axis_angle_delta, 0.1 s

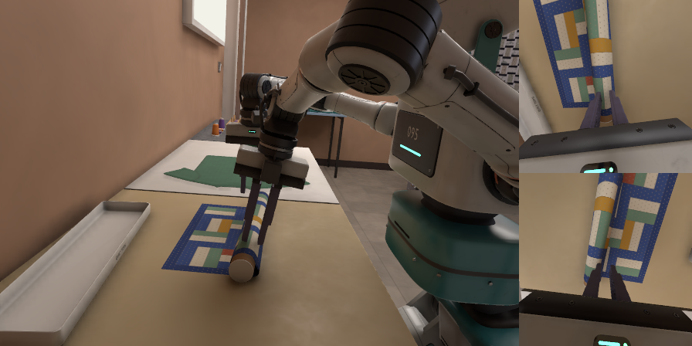R 454 -220 73, 0 0 -100, 100 0 0, 20. L 431 29 57, 17 0 -99, -99 0 -17, 20. Base. Camera 421 669 353, 1 -97 -26, -100 -3 6

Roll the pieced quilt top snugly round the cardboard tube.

right position: -2.1 0.0 -0.3; rotation: 0.09 -1.00 0.02 1.4
left position: 3.2 0.1 0.1; rotation: 1.00 0.01 0.01 0.2
